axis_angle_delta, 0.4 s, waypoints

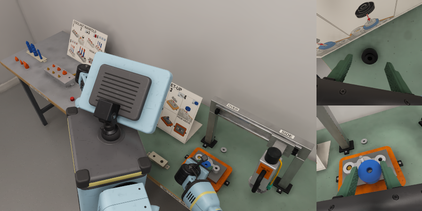R 425 -45 147, 72 37 -59, 46 -89 0, 47. L 233 432 64, 0 0 -100, -18 -98 0, 70. Base. Camera 13 -618 1248, 21 67 -71, 94 -33 -3

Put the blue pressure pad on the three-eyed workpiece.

right position: 2.6 3.0 -0.4; gripper: 3.7
left position: 0.0 0.0 0.0; rotation: 0.91 0.40 -0.04 0.1
base: 0.0 0.0 0.0
